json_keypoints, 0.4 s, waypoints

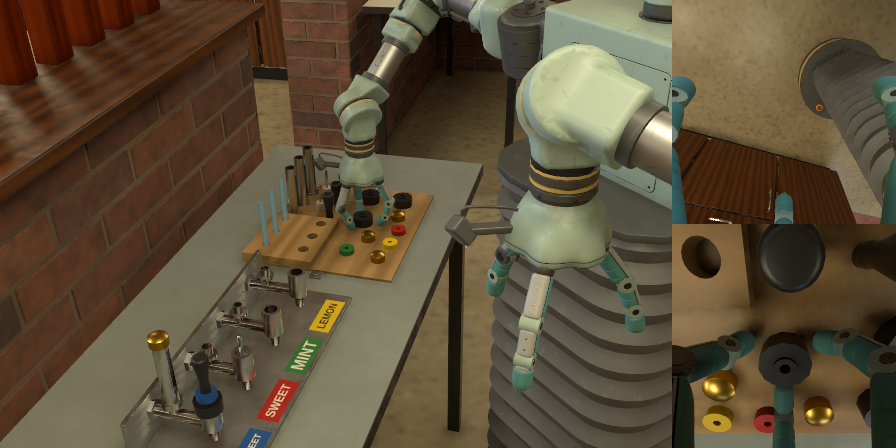R 148 -578 16, 0 0 -100, -99 -17 0, 53, tips 0 -35 146, 30 17 146, -30 17 147. L 399 213 354, 0 0 -100, 0 -100 0, 142, tips 0 82 147, 71 -41 147, -71 -41 147. Base. Camera 862 665 849, -40 -76 -51, -87 50 -6
{"right": {"points": [148.1, -577.9, 135.6, 184.5, -571.4, 15.7, 112.1, -583.9, 15.6], "thumb": [0.0, -34.7, 146.3], "index": [30.1, 17.3, 146.4], "middle": [-30.2, 17.3, 146.8]}, "left": {"points": [398.9, 213.4, 473.9, 398.9, 132.4, 353.9, 398.4, 294.5, 353.9], "thumb": [0.0, 82.0, 146.6], "index": [71.1, -41.1, 146.5], "middle": [-71.1, -41.1, 146.5]}, "base": [0.0, 0.0, 0.000]}

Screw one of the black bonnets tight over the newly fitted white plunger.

{"right": {"points": [148.3, -578.0, 135.6, 177.6, -572.6, 15.7, 119.3, -582.8, 15.6], "thumb": [0.0, -27.5, 146.3], "index": [23.6, 13.9, 146.4], "middle": [-22.1, 12.5, 146.8]}, "left": {"points": [398.9, 213.4, 473.9, 398.9, 132.3, 354.0, 398.5, 294.4, 353.8]}, "base": [0.1, 0.1, 0.000]}
